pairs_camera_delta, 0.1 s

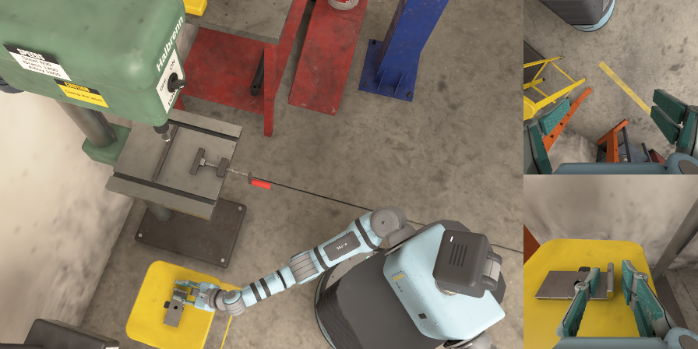R -276 394 1428, -83 -1 56, 25 -90 35, 35. L 114 737 1055, 0 37 93, 47 82 -33, 120. Camera 2156, 0 -37 -93

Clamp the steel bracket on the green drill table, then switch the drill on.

R: position x=+0 y=+0 z=+0 rotation rx=-0.2 ry=+0.1 rz=-0.2 | L: position x=+0 y=+0 z=+0
